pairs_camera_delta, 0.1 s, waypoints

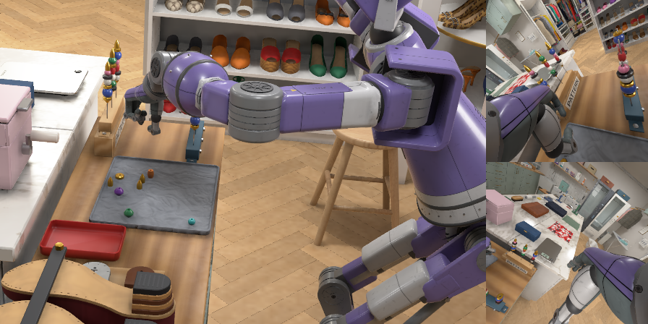R -80 -500 1960, -9 89 46, -99 -11 2, 96, tips 15 -12 123, 21 106 124, 4 106 125, -13 107 122. L -219 -72 1809, -11 86 49, 61 45 -65, 14, tips 17 -27 106, 17 -67 107, 7 -44 74, -10 -40 66. Base. Camera 879, 9 -89 -46

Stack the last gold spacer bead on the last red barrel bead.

R: position x=+0 y=+0 z=-1 | L: position x=-26 y=+37 z=-18 rotation rx=-0.3 ry=+0.0 rz=+0.2 grip=-1 thumb thumb_x=+0 thumb_y=+0 thumb_z=+0 index index_x=+0 index_y=+1 index_z=+0 middle middle_x=+0 middle_y=+0 middle_z=+0 ring ring_x=+0 ring_y=+0 ring_z=+0 | base forward=+0 left=+0 turn_left=+0.0
